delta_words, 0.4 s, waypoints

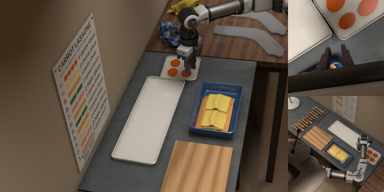R 88 1102 1456, 1 100 -1, 59 1 81, 27. Base. Camera 1980, -6 64 76, 100 9 0

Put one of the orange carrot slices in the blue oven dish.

R left 16 away 69 tipnear 1 ccw 20
